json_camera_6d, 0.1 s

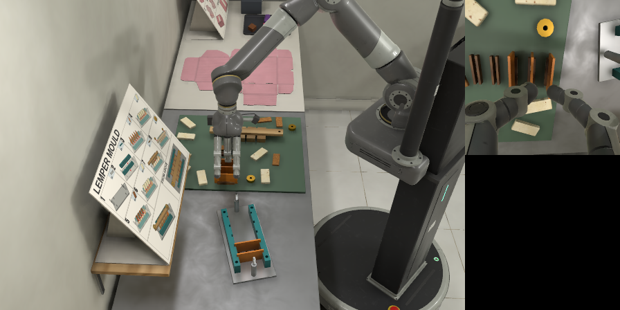R -13 -3 1690, 2 80 60, -4 60 -80, 11, tips 0 -18 176, 30 124 157, 0 16 178, -30 124 157. Base. Camera 1269, -2 -74 -68
{"arm": {"position": [-0.013, -0.003, 1.690], "rotation": [0.999, 0.007, -0.042, -0.038, 0.603, -0.797], "gripper": 0.011, "thumb": [0.000, -0.018, 0.176], "index": [0.030, 0.124, 0.157], "middle": [0.000, 0.016, 0.178], "ring": [-0.030, 0.124, 0.157]}, "base": [0.000, 0.000, 0.000]}

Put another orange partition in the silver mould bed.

{"arm": {"position": [-0.020, -0.015, 1.728], "rotation": [0.998, 0.021, -0.053, -0.055, 0.609, -0.791], "gripper": 0.011, "thumb": [0.000, -0.018, 0.176], "index": [0.030, 0.124, 0.157], "middle": [0.000, 0.016, 0.178], "ring": [-0.030, 0.124, 0.157]}, "base": [0.000, 0.000, 0.000]}
